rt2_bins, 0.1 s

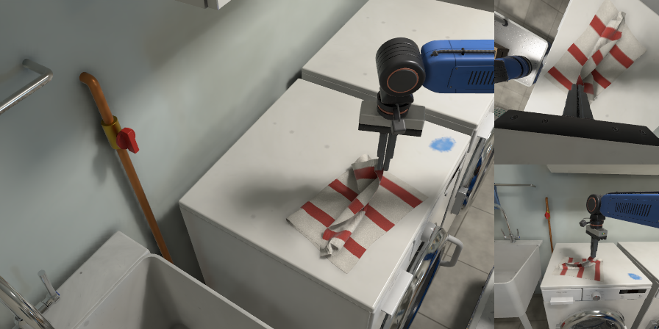R 743 210 107, 0 0 -100, 94 35 0, 2. Camera 494 956 939, 46 -51 -73, -81 -58 -10

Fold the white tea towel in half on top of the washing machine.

0 115 123 119 129 128 134 245
